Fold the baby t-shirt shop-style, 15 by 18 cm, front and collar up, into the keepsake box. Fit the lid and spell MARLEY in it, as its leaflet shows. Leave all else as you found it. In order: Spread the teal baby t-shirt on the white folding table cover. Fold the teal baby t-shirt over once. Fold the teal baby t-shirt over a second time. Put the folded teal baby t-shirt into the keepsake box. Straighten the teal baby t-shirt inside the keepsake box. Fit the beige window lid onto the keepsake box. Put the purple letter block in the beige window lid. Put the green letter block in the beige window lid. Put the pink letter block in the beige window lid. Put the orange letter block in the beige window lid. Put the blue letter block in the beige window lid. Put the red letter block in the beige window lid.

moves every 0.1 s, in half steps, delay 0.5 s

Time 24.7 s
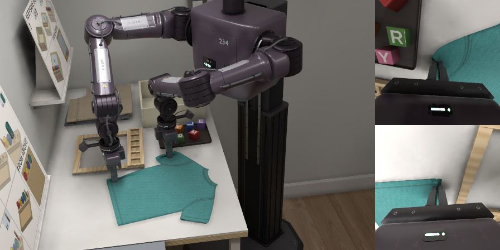C531 R427776612500600500471500596004e421662672 L474776645499600500528500404005e503676585

hold
hold
hold
L504500499
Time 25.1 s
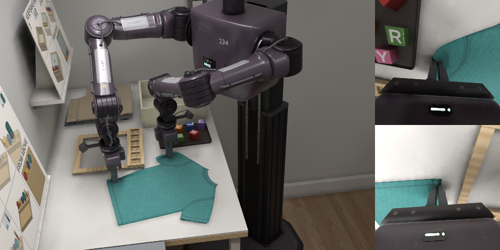C531 R427776612500600500471500596004e422662672 L474776644500600500529500404004e503675584

R502500499 L503496497
R502498499 L503490497
L503486497
R504496500 L505482496
R504494499 L506480493
R503492497 L505480492
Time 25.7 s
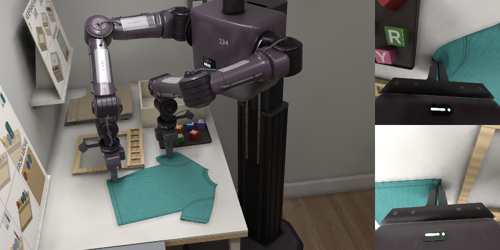C531 R427776612500600500471500596004e422662672 L474775644500600500528500404004e503675584

R503492497503500501500 L506478487
R505492496505500502500 L508476482504500500500
R504492494508500505500 L510476477507500502500
R504490494511500506500 L511476472510500503500
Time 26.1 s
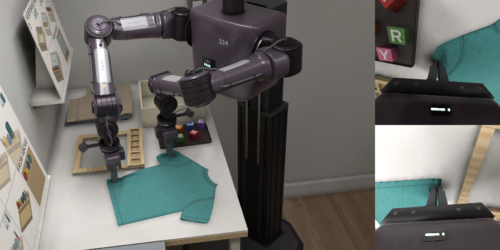C531 R427775612500600500471500596004e421662672 L474772643500600500528500404004e503674583

R504490494510500505500 L512478470510500503500
R504492494510500505500 L513480467510500503500
R504494494510500505500 L513482467508500503500
R506494493510500505500 L513484463508500503500
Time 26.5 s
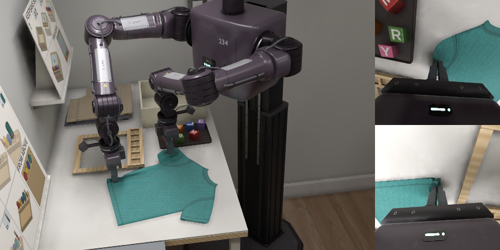C531 R428774611499600502471498596004e422661670 L475767640499600502528502404004e505671579

R505494492510500505500 L515488460510500503500
R505494492510500505500 L515490460510500503500
R505494492510500505500 L515492460510500503500
R505494492511500506500 L516494457510502503500
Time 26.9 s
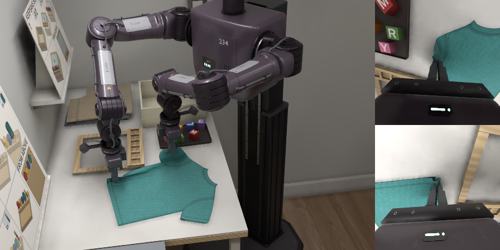C531 R428772609495599510471489595004e425660664 L477763633497600509528510405004e512669568

R506496493511500506500 L514498458508500503500
R506498493510500505500 L515502460507500502500
R504498494510500505500 L513504463509500501500
R502498495510500505500 L513506463510500503500
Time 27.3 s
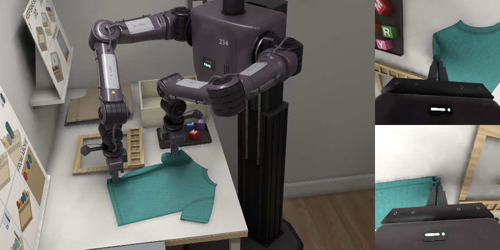C531 R429771607492598518472481594004e429661657 L480760624495599516528517405004e522668558

R502498493510500505500 L513510463510500503500
R504498494510500505500 L513514467508500503500
R505500496510498505500 L510514470508500503500
R504502499510498505500 L510516475508500503500e534506489
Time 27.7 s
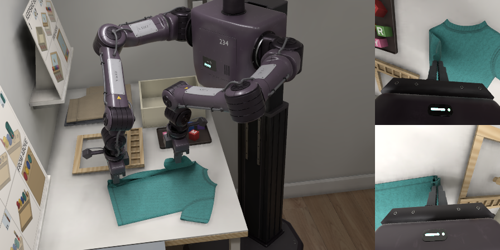C531 R429771605488596526473472592004e434662650 L483760615494597522527523407004e534668550

R501502497510500505500 L508518477510500503500e529506491
R501502497508500505500 L505520481510500503500
R502502499508500505500 L505520485507500502500
R503502501508500503500 L505516492505500502500
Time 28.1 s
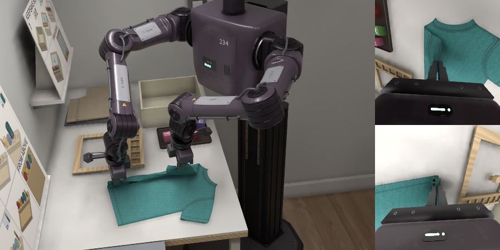C531 R430770603485593533474464590004e439664643 L485763607491595529527530408004e544669545

R501502502508500503500 L502514495505500502500
R501502504505500502500 L501514497505500502500
R501502504505500502500 L502514499504500500500
L501510502504500500500
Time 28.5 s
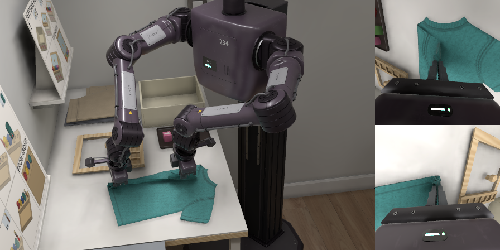C531 R430771602482590540475457587004e446667637 L487767602490593535526537411004e551671543

R501500504503500503500 L501508502
R501500504
hold
R500498504
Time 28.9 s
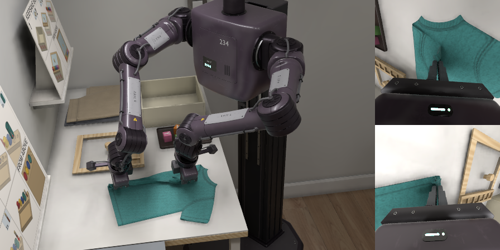C531 R430772602480588544476452584004e451670633 L487771600488591539525541412004e554674542

hold
hold
hold
R500498506
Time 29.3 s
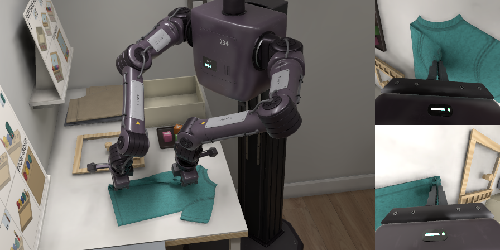C531 R431772602479586546477450583004e454672632 L487772600488591541525542413004e555675542

R499498509 L498498505
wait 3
R500500504 L500500504
L500500506
L499500509
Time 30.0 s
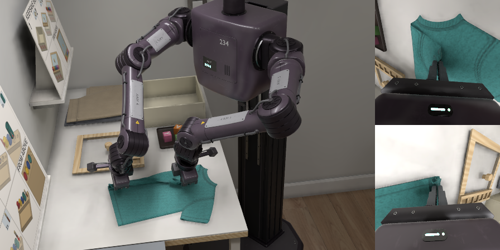C531 R430772602479586546476450583004e453672632 L487772601488591541525542413004e554675542

L499500509
L499502509
R501500504500500500510 L499502509500500500510
R501500504495500498505 L500500504498500501505
R501498504490500495512 L501498502497500499512
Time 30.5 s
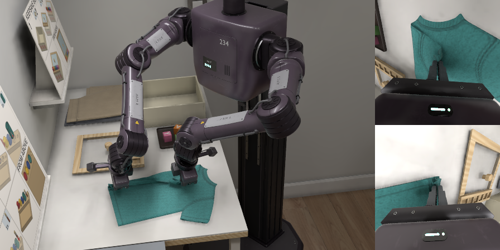C531 R430773602479586546476450583004e453672632 L487772601488591541525542413004e554675542

R500496504490500495500 L501496502496500500500
R501496502490500495510 L499496503496500500518
R501496502488500496500 L500496500495500498500
R503498501487502494500 L502496499495500498500
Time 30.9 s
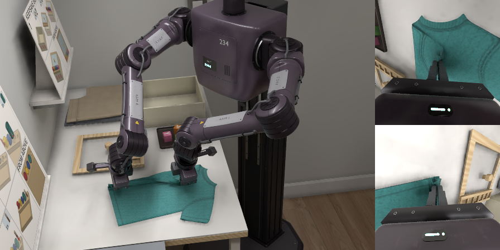C531 R430773602479586546476450583004e453672632 L486773602488591541525542413004e553676543

R503498501486502492500 L502496499493500498500
R500498500484500493500 L501496497490500497500
R502498499483500494500 L502494495489500498500
R502498499483500494500 L502494495490500497500
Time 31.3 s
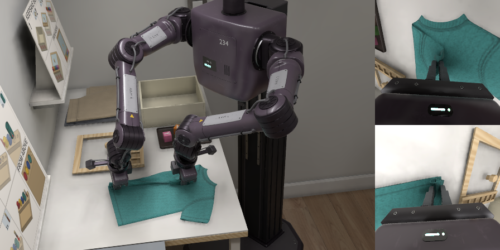C531 R430772602482590540475457587024e447668636 L486772602489592538525540412011e552675543

R502498499483500494500 L502494495490500495500
R502498499483500494500 L502494495490500497500
R502498499e486494518 L503496497493500498500
Re500496500 L503498501
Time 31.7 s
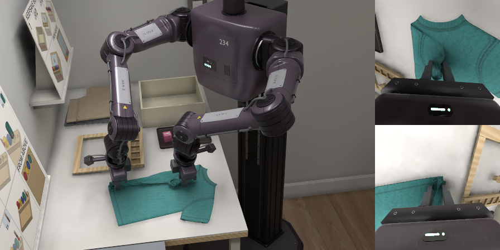C531 R430772602486594530474467591024e439665643 L487772601490594533526535410024e550674543

R503498501500500500500
hold
hold
hold
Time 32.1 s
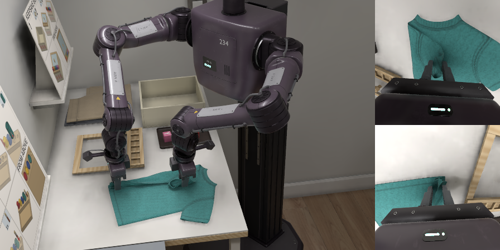C531 R430772601491598517473481594024e432663651 L487771600492596526527527408024e547672544

R501496502497500499500 L503494501497500499500
R501492502495500498500 L502490499496500500500
R501486502492500497500 L501484497493500498500
R501484502490500495500 L502480495490500497500
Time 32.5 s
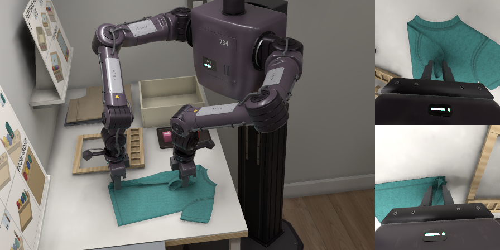C531 R431772601491598516473482594024e432662652 L487770600493597525527526407024e547672544

R501484502489500494500 L502480495488500496500
R502482499489500494500 L502480495488500496500
R502482499490500495500 L502478495489500498500
R503482501492502495500 L504480494490500497500
